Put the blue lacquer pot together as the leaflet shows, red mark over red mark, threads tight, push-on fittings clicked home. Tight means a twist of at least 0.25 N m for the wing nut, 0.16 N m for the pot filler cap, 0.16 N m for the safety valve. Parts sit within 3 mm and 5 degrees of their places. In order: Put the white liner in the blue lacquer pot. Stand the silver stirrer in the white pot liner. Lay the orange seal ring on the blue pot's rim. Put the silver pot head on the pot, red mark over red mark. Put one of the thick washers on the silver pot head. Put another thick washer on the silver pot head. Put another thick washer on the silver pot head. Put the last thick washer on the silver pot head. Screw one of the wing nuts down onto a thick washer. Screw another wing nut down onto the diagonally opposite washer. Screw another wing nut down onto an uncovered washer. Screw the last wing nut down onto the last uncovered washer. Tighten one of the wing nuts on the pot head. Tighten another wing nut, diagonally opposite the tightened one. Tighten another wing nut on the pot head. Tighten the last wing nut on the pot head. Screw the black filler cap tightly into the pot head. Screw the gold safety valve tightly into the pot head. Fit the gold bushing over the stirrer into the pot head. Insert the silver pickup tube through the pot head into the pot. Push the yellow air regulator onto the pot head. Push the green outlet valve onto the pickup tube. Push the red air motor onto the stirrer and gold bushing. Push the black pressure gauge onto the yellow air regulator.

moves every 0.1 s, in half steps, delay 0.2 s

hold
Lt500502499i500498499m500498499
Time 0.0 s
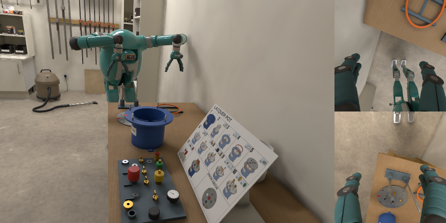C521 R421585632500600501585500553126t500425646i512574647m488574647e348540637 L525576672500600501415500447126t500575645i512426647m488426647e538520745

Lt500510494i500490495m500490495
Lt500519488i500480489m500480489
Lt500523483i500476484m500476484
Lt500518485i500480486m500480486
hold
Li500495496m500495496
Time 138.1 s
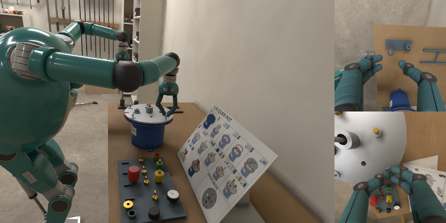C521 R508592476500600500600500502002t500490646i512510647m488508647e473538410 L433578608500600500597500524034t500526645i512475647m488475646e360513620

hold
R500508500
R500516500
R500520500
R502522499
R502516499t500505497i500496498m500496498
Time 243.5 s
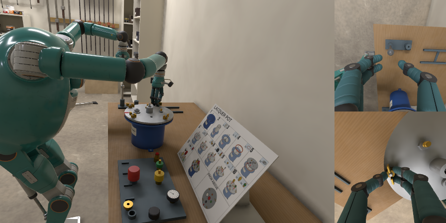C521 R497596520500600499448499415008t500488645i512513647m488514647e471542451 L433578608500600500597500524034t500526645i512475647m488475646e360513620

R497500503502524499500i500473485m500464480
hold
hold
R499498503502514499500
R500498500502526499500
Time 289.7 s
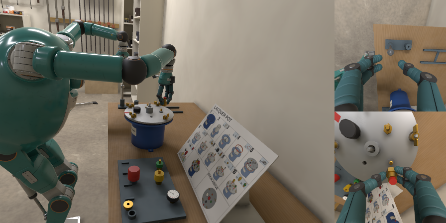C521 R504585496500600500555500584015t500484645i512516647m488516646e475536427 L433578608500600500597500524034t500526645i512475647m488475646e360513620

R486518508508500494500
R489518505506500495500
R495516502503500497500
R498512501t500511496m500489496
R498510501
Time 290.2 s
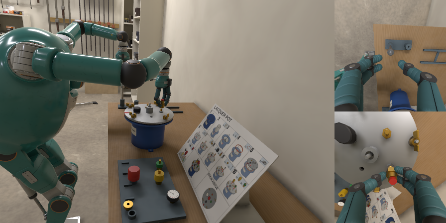C521 R502589497504600505554493584015t500484645i512516647m488516646e475539424 L433578608500600500597500524034t500526645i512475647m488475646e360513620

hold
R500502500
hold
hold
R500504500
R500508500500506500500
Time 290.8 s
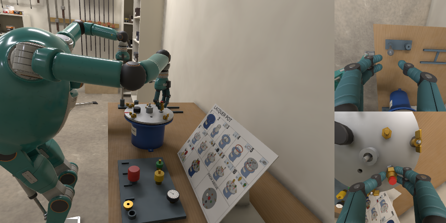C521 R501591497505600506554493584015t500483645i512516646m488516646e475540424 L433578608500600500597500524034t500526645i512475647m488475646e360513620

R498506501500528500500
R498502501500554500500
R498502501502582499500
R497502503502604499500
R497502503501614502500
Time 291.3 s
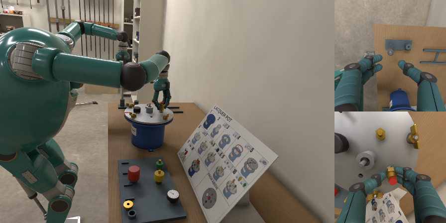C521 R501592498506600504576493565015t500483645i512516646m488516646e475541425 L433578608500600500597500524034t500526645i512475647m488475646e360513620

R500502504501616502500
R500502504502616499500
R502502504502616499500
R502502504502616499500
R503502503500616500500
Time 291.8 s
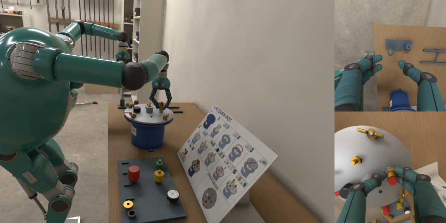C521 R501592498507600497593493465015t500483645i512516646m488516646e475542430 L433578608500600500597500524034t500526645i512475647m488475646e360513620

R503502503500616500500
R503502503500616500500e500490513
R504502500502616499500
R506502499502616499500
R506502499502616499500
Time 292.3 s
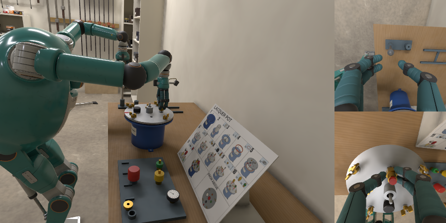C521 R502592499500600492513492401015t500483645i512516646m488516646e475541434 L433579608500600500597500524034t500526645i512475647m488475646e360513620

R505502498502616499500
R505502496500616500500
R505502496501616502500
R503502497502616499500
R502502495502616499500
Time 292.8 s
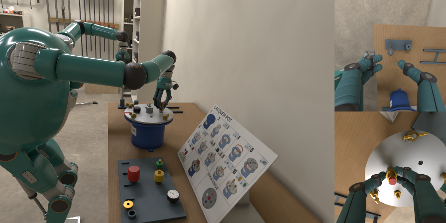C521 R502592499493600496419492442015t500483645i512516646m488516646e474543434 L433578608500600500597500524034t500526645i512475647m488475646e360513620

R502502495502616499500
R500502496500616500500
R499502494501616502500
R498502495503616501500
R498502496502616499500
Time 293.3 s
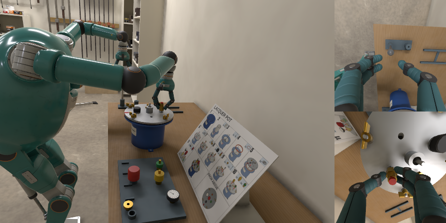C521 R503592498494600504411493545015t500483645i512516646m488516646e474546429 L433578608500600500597500524034t500526645i512475647m488475646e360513620

R497502497500612500500
R497502497500594500500
R499502498500570500500t500509497i500492497m500492497
R499502498501538502500t500503499i500497499m500497499
R499502498500514500500t500499500i500501500m500501500
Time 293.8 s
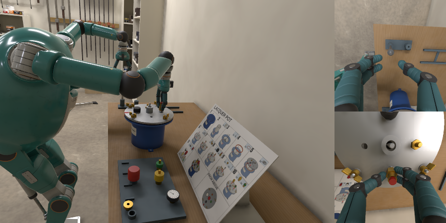C521 R502592498500600507487493599015t500483645i512516646m488516646e474549425 L433578608500600500597500524034t500526645i512475647m488475646e360513620

Rt500498500i500502500m500502500
Rt500496500i500503500m500503500
Rt500495500i500504500m500504500
Rt500495500i500505500m500505500
Ri500504500
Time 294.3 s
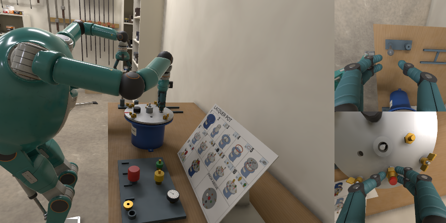C521 R502593497501600507498493600021t500480645i512519647m488519646e474549425 L433578608500600500597500524034t500526645i512475647m488475646e360513620

Ri500502500m500502500
hold
hold
hold
R501498502500474500500
R503498501498446501500
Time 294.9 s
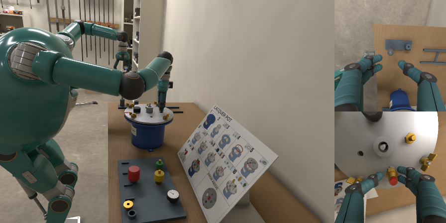C521 R502593497501600507498493600029t500476645i512523647m488523647e474549425 L433578608500600500597500524034t500526645i512475647m488475646e360513620

R503498501498422501500
R503498503498404501500
R503496503497394499500
R503496503497392499500
R502496504499392498500
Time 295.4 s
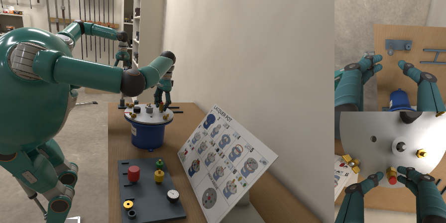C521 R503592498496600505430494571029t500476645i512523647m488523647e474546428 L433578608500600500597500524034t500526645i512475647m488475646e360513620

R501498506499392498500
R500500504499392498500
R500500504499392498500
R499500503499392498500
R497500503499392498500
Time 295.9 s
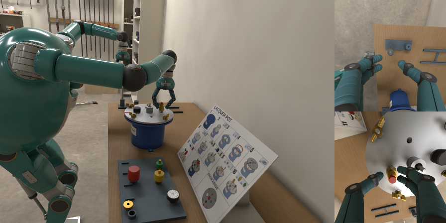C521 R503591499495600500402495479029t500476645i512523647m488523647e475542432 L433578608500600500597500524034t500526645i512475647m488475646e360513620

R497500503499392498500
R497498503499392498500
R496500502502392499500e499502498
R497500499502394499500
R497502499500394500500
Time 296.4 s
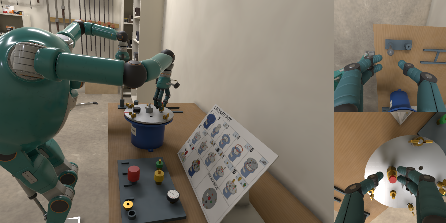C521 R502591499499600497466496406029t500476645i512523647m488523647e475541433 L433578608500600500597500524034t500526645i512475647m488475646e360513620

R497500499500392500500
R497498499500392500500
R497500497500392500500
R498500496501392502500
R498500496501392502500
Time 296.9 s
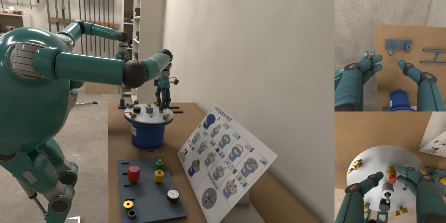C521 R501591499502600498562497421029t500476645i512523647m488523647e475540431 L433578608500600500597500524034t500526645i512475647m488475646e360513620

R499502498501392502500
R501504497498392501500
R501504497498392501500
R499502498499396503500
R502502499499412503500
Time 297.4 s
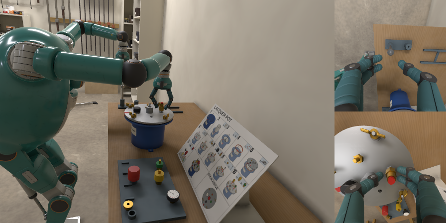C521 R501592498501600500599499511029t500476645i512523647m488523647e475539429 L433578608500600500597500524034t500526645i512475647m488475646e360513620

R502502499500434500500t500504500i500496500m500496500
R500502500500464500500t500505500i500495500m500495500
R500500500500488500500t500505500i500495500m500495500
R500500500t500505500i500495500m500495500
Rt500501500i500495500m500495500
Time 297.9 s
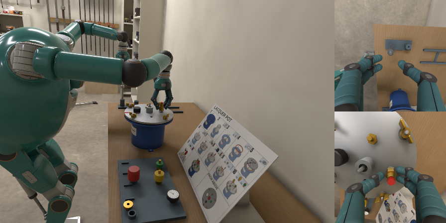C521 R501592498500600500582500557021t500480646i512519647m488519647e475538428 L433578608500600500597500524034t500526645i512475647m488475646e360513620

Ri500495500m500498500
Ri500498500m500500499
Rt500507498i500497499m500496499
Rt500512496i500494497m500492497
Rt500509497i500495498m500494498
Rt500509497i500494498m500494498
Rt500509496
Rm500494498
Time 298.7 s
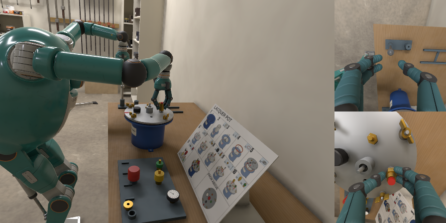C521 R501592498500600500582500557016t500482645i512515647m488516646e475538428 L433578608500600500597500524034t500526645i512475647m488475646e360513620

hold
Rt500509497
R501500502500504500500
R501500502500524500500
R501500502500550500500
R501500502500578500500
R499500503500598500500
R501500502502606499500
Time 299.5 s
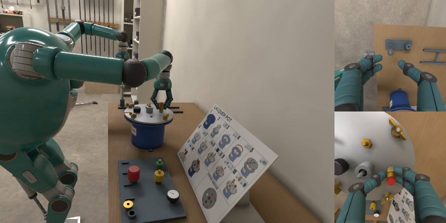C521 R501592498500600500597500525016t500482645i512515646m488516646e475539429 L433578608500600500597500524034t500526645i512475647m488475646e360513620

R501500502503608501500i500494498
R501500502501610502500
R501500502500608500500
R501500502500608500500
R501500502502608499500e499514503
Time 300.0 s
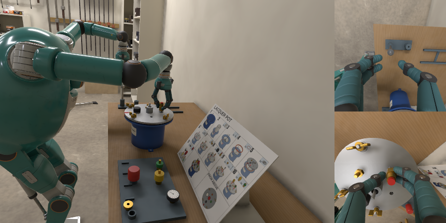C521 R502592499500600500573500432016t500482645i512515647m488516646e475540430 L433578608500600500597500524034t500526645i512475647m488475646e360513620

R501500502502610499500
R503500501502610499500
R503500501501608502500m500493498
R502500499501608502500
R500500500502608499500
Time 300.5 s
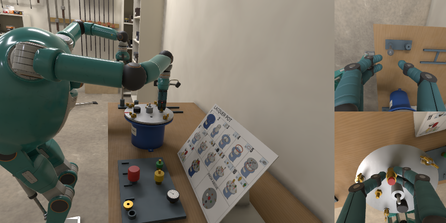C521 R502592499500600500480500402016t500483645i512515647m488516646e475542430 L433578608500600500597500524034t500526645i512475647m488475646e360513620

R500500500502608499500
R502500499502608499500t500509497i500493497
R500500500500608500500
R500500500500610500500
R500500500502610499500t500511496i500492497m500492498
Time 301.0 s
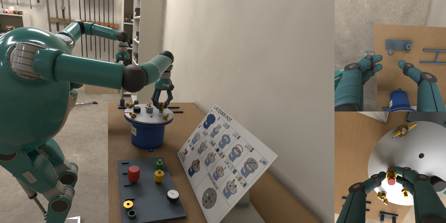C521 R502592498500600500406500465016t500483645i512515646m488516646e474544430 L433578608500600500597500524034t500526645i512475647m488475646e360513620

R500500500502608499500t500512495i500491497m500491497
R500500500503608501500t500513495
R500500500501608502500
R500500500500608500500
R500500500500608500500
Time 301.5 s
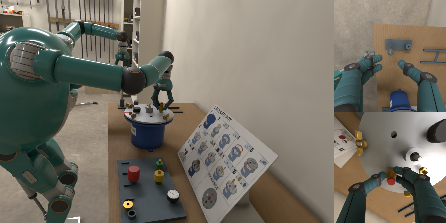C521 R502593498499600500421499561015t500483645i512515646m488516646e474546430 L433578608500600500597500524034t500526645i512475647m488475646e360513620

R498500501502606499500
R498500501502590499500
R500500500500566500500t500510496i500493497m500493498
R501500502500536500500t500503499i500498499m500498499
Rt500499500i500501500m500501500
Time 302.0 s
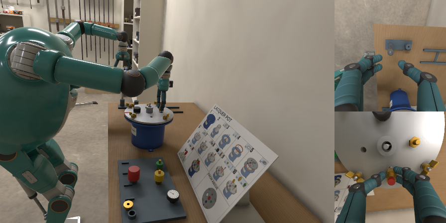C521 R502593498500600500495500600015t500483645i512514646m488516646e474548430 L433578608500600500597500524034t500526645i512475647m488475646e360513620

R500500500500502500500t500498500i500502500m500502500
Rt500497500i500504500m500504500
Rt500496500i500505500m500505500
Rt500496500i500506500m500505500
hold
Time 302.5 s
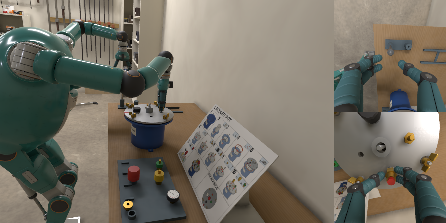C521 R502593498500600500501500600023t500479646i512518646m488519646e474548430 L433578608500600500597500524034t500526645i512475647m488475646e360513620

hold
hold
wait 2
R502500499500474500500
R503498501500444500500
R503496501499418498500
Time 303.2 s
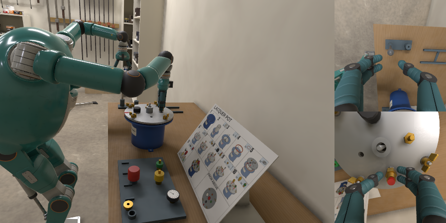C521 R502593498500600500498500600029t500476646i512522646m488523646e474548430 L433578608500600500597500524034t500526645i512475647m488475646e360513620

R500496500499400498500e501494502
R500496500498390501500
R501498502498388501500
R503500501498388501500
R503498501500388500500
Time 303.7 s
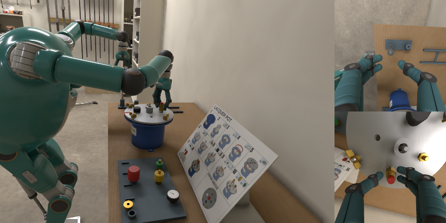C521 R502592498500600500423500563029t500476646i512522646m488523646e474545430 L433578608500600500597500524034t500526645i512475647m488475646e360512620

R501498502500386500500
R499500503499386498500
R501500502499388498500
R499500503498388501500
R498500501498388501500
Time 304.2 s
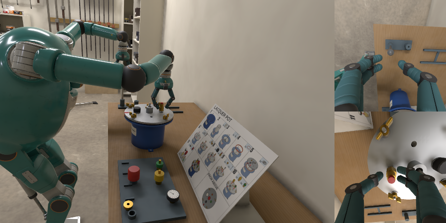C521 R502592499500600500407500464029t500476646i512522646m488523646e474543430 L433578608500600500597500524034t500526645i512475647m488475646e360512620

R498500501500388500500
R498500501500386500500
R498500501500386500500
R498502501499388498500
R498502501497388499500
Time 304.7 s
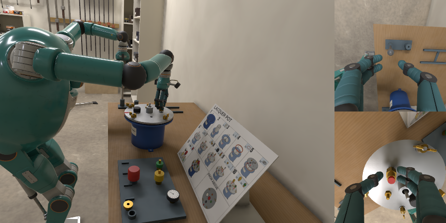C521 R502592499500600500486500401029t500476646i512522646m488523646e475541430 L433578608500600500597500524034t500526645i512475647m488475646e360512620

R497502499498388501500
R499504498500392500500
R499504498500408500500
R499504498500430500500t500505500i500496500m500496500
R500502500500462500500t500506500m500495500
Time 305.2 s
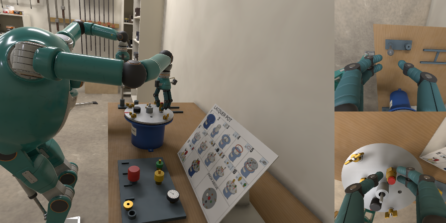C521 R502592499500600500577500436029t500476646i512522646m488523646e475540429 L433578608500600500597500524034t500526645i512475647m488475646e360512620

Rt500506500i500496500
Rt500506500i500496500m500495500
Rt500501499i500496500m500495500
Rt500500499i500496500m500499500
Ri500499500m500500499
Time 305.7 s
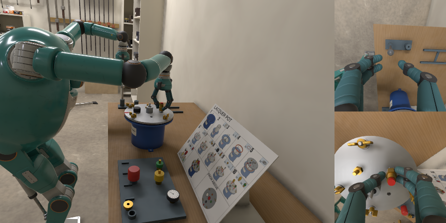C521 R502593499500600500590500456019t500481646i512517647m488517647e475539429 L433578608500600500597500524034t500526645i512475647m488475646e360512620

Rt500508498i500498499m500496498
Rt500513496i500495498m500492498
hold
R500500500500504500500i500494498
R502500499500526500500
R502500499500552500500t500510497m500492497e501510502
R502500499500580500500
R502500499500602500500
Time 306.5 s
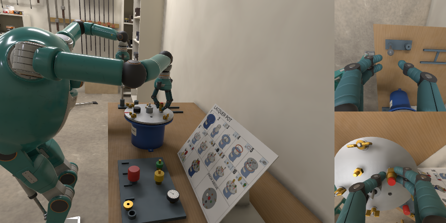C521 R501593499500600500583500444016t500483645i512516646m488517647e475540429 L433578608500600500597500524034t500526645i512475647m488475646e360513620

R503500501502610499500t500511496i500494498m500491497
R502500499503612501500t500510496i500495498m500493497
R502500499503612501500
R502500499500614500500
R500500500500614500500
